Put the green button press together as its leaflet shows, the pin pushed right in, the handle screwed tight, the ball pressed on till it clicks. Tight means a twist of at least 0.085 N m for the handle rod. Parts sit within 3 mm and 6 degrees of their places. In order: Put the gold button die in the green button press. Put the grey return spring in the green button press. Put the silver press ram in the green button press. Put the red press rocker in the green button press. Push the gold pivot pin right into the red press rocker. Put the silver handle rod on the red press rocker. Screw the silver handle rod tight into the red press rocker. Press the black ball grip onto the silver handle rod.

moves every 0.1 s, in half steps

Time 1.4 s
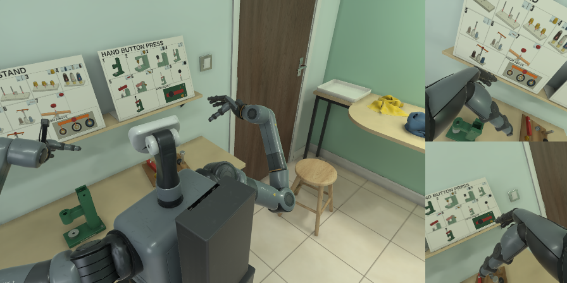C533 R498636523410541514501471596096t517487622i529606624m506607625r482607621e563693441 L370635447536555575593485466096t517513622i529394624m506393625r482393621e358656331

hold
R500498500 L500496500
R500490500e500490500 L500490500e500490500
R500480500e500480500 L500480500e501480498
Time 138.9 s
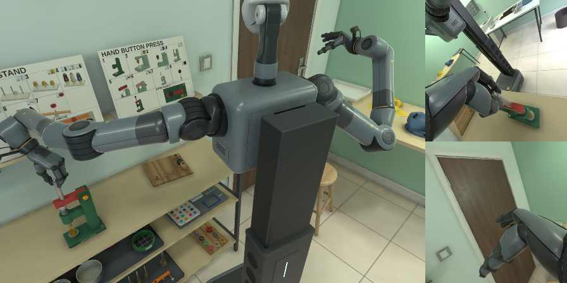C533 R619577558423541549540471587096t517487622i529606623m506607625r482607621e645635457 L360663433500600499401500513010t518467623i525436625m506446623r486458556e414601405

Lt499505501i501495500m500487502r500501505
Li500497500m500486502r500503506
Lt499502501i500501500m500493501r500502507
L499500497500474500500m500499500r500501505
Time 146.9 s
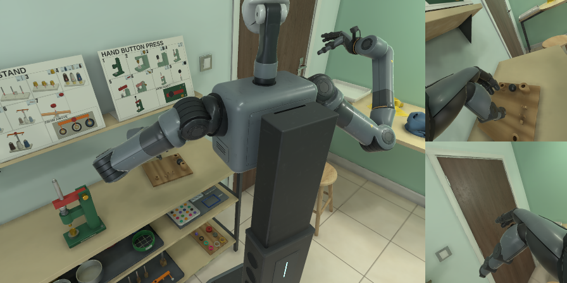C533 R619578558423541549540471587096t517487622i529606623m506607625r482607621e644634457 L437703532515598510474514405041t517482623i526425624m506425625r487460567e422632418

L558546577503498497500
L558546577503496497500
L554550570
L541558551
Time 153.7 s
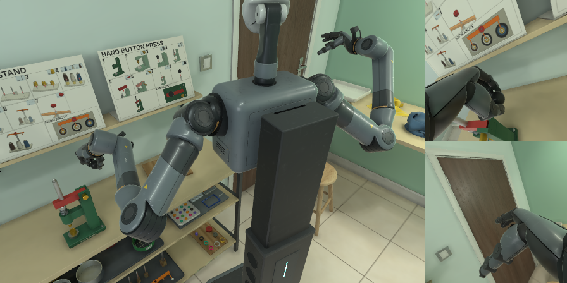C533 R619578558423541549540471587096t517487622i529606623m506607625r482607621e644634457 L382665461490598519589517458027t517476623i525433624m506433624r487458556e457634366

L441456423500466500500
L439454422499466502500
L439454422497466501500
L442458425498466499500e487488499
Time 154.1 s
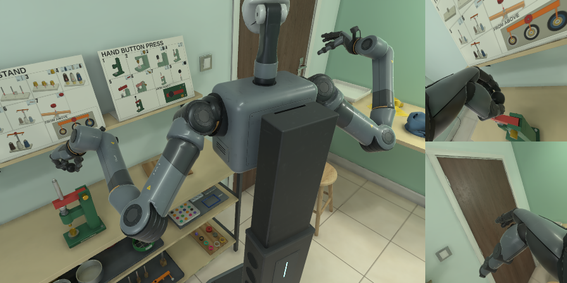C533 R619578558423541549540471587096t517487622i529606623m506607625r482607621e644635457 L369655443485598515597517482027t517476623i525433624m506433624r487458556e457633364

L449478438500470500500e489492500
L460498451499478502500
L478504475499488502500
L494502493
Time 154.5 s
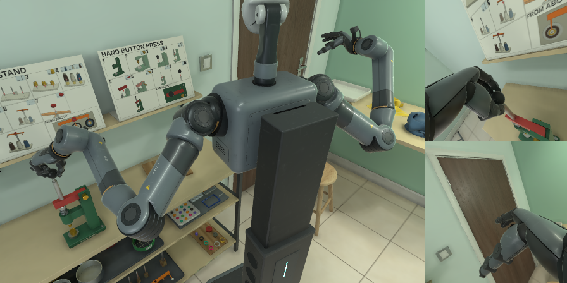C533 R619577558423541549540471587096t517487622i529606623m506607625r482607621e645635457 L360652433483598513598518498027t517476623i525433624m506433624r487458556e456632365

hold
hold
hold
hold
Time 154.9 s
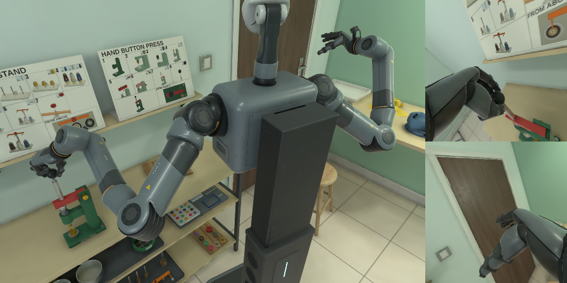C533 R619578558423541549540471587096t517487622i529606623m506607625r482607621e645635457 L360652433482598513598518499027t517476623i525433624m506433624r487458556e456632365

L497504497
L497508497
L499510497
L500510500
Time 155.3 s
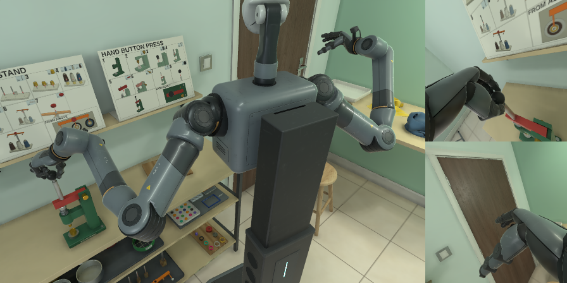C533 R619578558423541549540471587096t517487622i529606623m506607625r482607621e645635457 L360654432482598513598518499027t517476623i525433624m506433624r487458556e456633365

L500510500t502477493i499511497m500511497r500499500
L500510500
hold
hold
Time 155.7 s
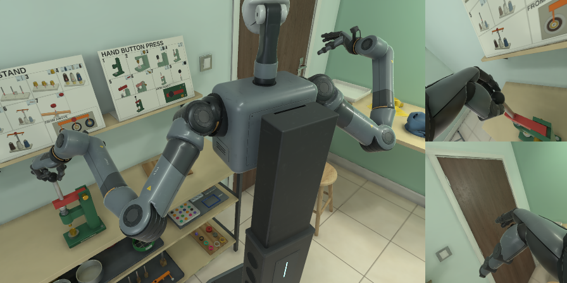C533 R619578558423541549540471587096t517487622i529606623m506607625r482607621e645635457 L360656432483598513598518499027t516475623i525432624m506432625r486457556e457633365

hold
hold
hold
L500498500
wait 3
L502502501
L501506503
L501508503
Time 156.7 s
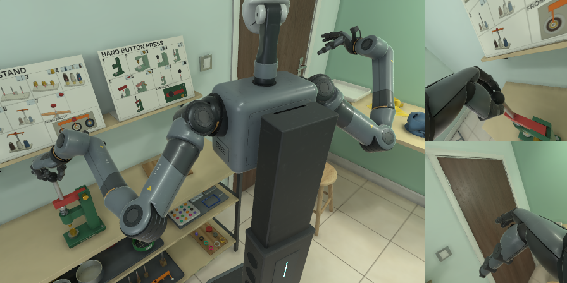C533 R619578558423541549540471587096t517487622i529606623m506607625r482607621e645635457 L360656432482598513598518499027t516475623i525432624m506432625r486457556e457634365

L500510500
L500512500
L502512501500502500500
L500506500500516500500
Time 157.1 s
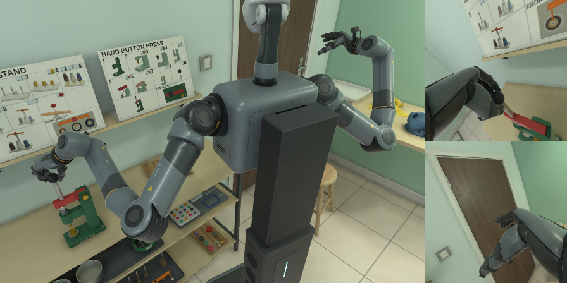C533 R620578558423541549540471587096t517487622i529606623m506607625r482607621e645635457 L360657432482597513598519498027t516475623i525432624m506432625r486457556e458634365

L500500500499530497500
L498498499499538497500
L498496499500540500500
L499494497502538501500e500458476
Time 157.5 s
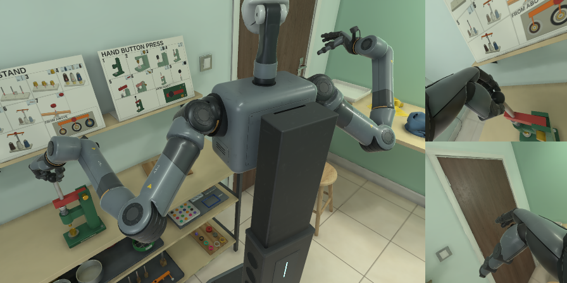C533 R619578558423541549540471587096t517487622i529606623m506607625r482607621e645635457 L360657433487598516595517473027t517475623i525432625m506432625r486457556e458628361

L501490498502536501500
L500490500500524500500
R500500500 L501492498
hold
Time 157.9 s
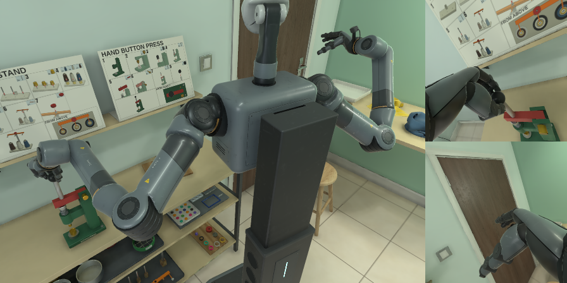C533 R619577558423541549540471587096t517487622i529606623m506607625r482607621e645634457 L360656433490598518589517457027t518475623i525432625m506433625r486457556e457622358

L501494498
hold
hold
L503496499500494500500
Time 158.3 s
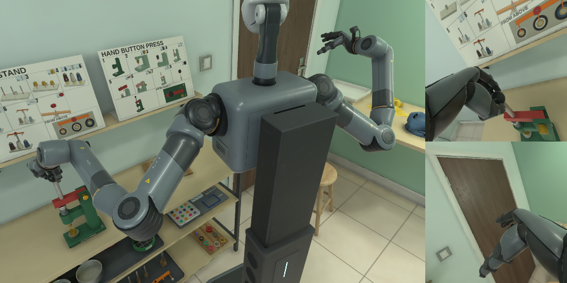C533 R619577558423541549540471587096t517487622i529606623m506607625r482607621e645634457 L360656432490598518589517457027t518475623i525432625m506433625r486457556e457622358

L505498498500488500500t499478493
L506500496500486500500
L506502496500486500500t500483496i499509498m500509497
Lt501494499i500503499m500503499
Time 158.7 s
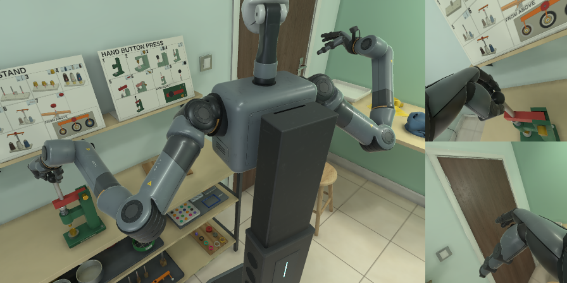C533 R619577558423541549540471587096t517487622i529606623m506607625r482607621e645634457 L360657432488598517592518466027t516475623i525432625m506432625r486457556e459625359

R504500500 L504498502t501501500i500499500m500500499
Lt501501500i500498500m500499500
Lt501501500i500498500m500498500
R500500500 Lt501502500i500498500m500498500
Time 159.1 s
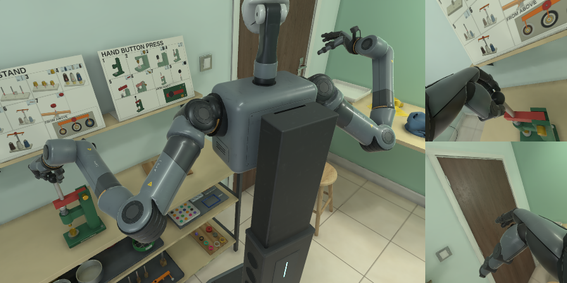C533 R619577558423541549540471587096t517487622i529606623m506607625r482607621e644634457 L361657432488598517593517467031t517478623i526430625m506430625r486457556e459626359

Lt500505500i501495500m500494500r500501502
L502500501i501494500m500493499r500501505
Li500496500r500503507
Li500499500m500498499r500502507
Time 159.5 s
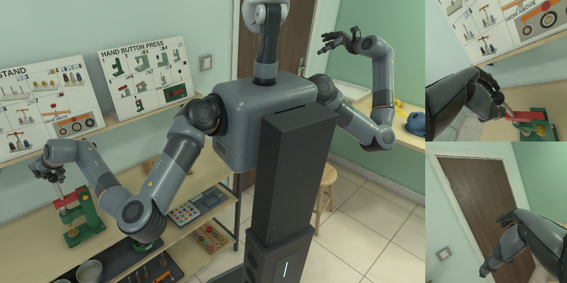C533 R619577558423541549540471587096t517487622i529606623m506607625r482607621e645634457 L361656432488598517593517467042t517482623i526424625m506423625r487459561e459625359

Lm500501500r500501505
Lr500500503
hold
Lr500500501
hold
L500496500
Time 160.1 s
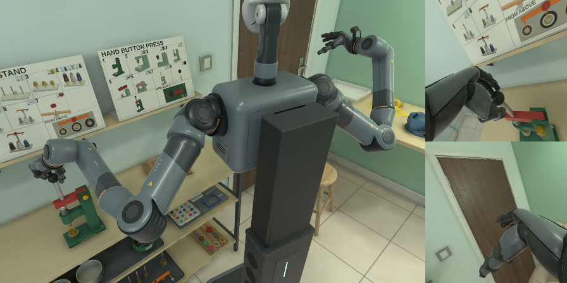C533 R619577558423541549540471587096t517487622i529606623m506607625r482607621e645634457 L361657432488598517593517467042t517482623i526425625m506424625r487460566e459626359

L502476496
L503454493
L508442486
R500500500 L513438475
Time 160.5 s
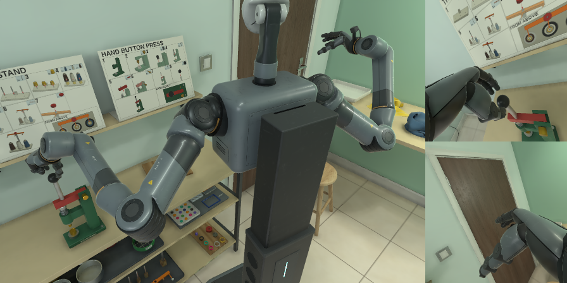C533 R619577558423541549540471587096t517487622i529606623m506607625r482607621e644634457 L362648430488598517593517467042t517482623i526425625m506424625r487460566e459623357

L522456457e531506490
L532482440e552528493
L535496432e560538499
L534498430e561534501
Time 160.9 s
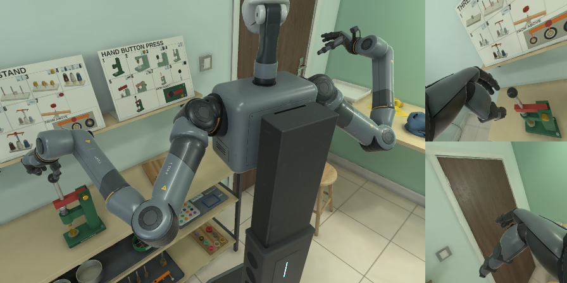C533 R619577558423541549540471587096t517487622i529606623m506607625r482607621e645635457 L368642419488598517593517467042t517482623i526425625m506424625r487460566e469627356

L533498432500500500500e558536508
L532502438e552528506
L519502463e530512502
L506500487
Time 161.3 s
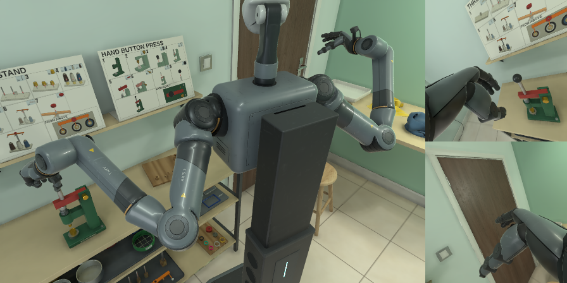C533 R619577558423541549540471587096t517487622i529606623m506607625r482607621e645634457 L374642406488598518593518467042t517482623i526425625m506424625r487460566e480632357

R500500500
hold
hold
hold
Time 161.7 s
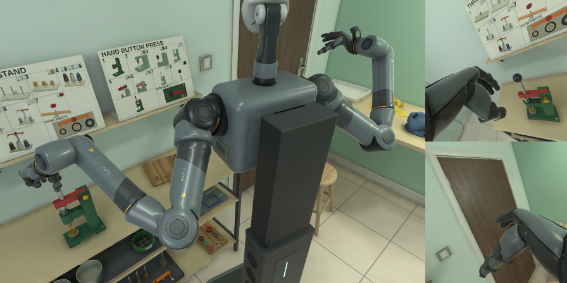C533 R619577558423541549540471587096t517487622i529606623m506607625r482607621e644634457 L374642406488598517593517467042t517482623i526425625m506424625r487460566e479632357

hold
hold
hold
hold
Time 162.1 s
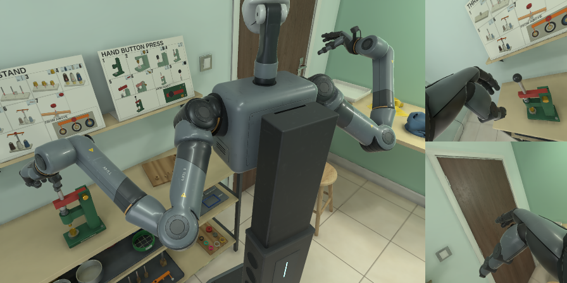C533 R619577558423541549540471587096t517487622i529606623m506607625r482607621e644634457 L374642406488598517593517467042t517482623i526425625m506424625r487460566e479632357

hold
hold
hold
hold
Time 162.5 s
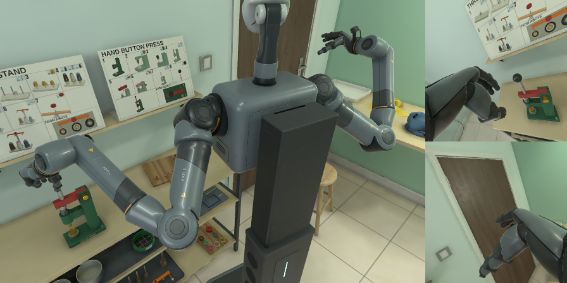C533 R619577558423541549540471587096t517487622i529606623m506607625r482607621e644634457 L374642406488598517593517467042t517482623i526425625m506424625r487460566e479632357

done
